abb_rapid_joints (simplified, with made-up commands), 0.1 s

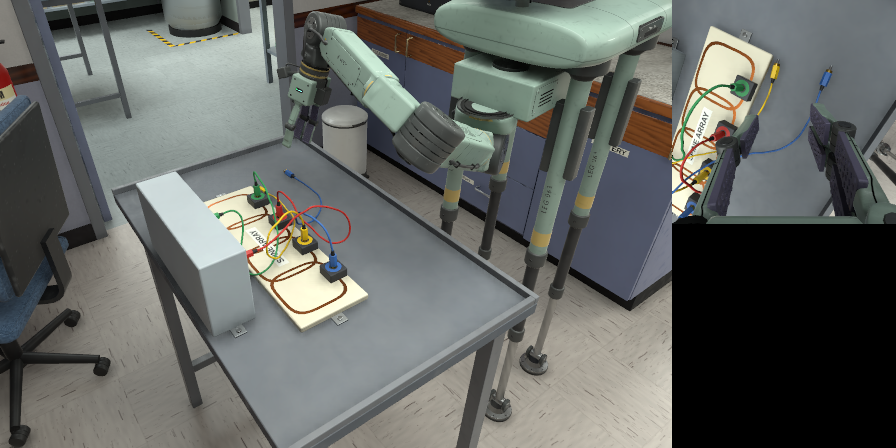R joints -21 114 61 116 72 97 -31, 530 -298 991, 25 -17 -95, -93 -31 -19, 54. Torso joints 545. Base. Camera 1191 580 1531, -54 -61 -59, -74 67 -2
MoveAbsJ [-20.7,114.2,60.6,116.5,71.5,96.7,-30.7], v10, fine, tool0;
g_MoveTo 54.2;
Set_torso [545.1];
Set_base [0.0,0.0,0.0];

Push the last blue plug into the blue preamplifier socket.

MoveAbsJ [-11.9,113.1,65.0,117.4,74.7,97.7,-29.5], v400, fine, tool0;
Set_torso [546.0];
Set_base [0.2,0.0,0.0];
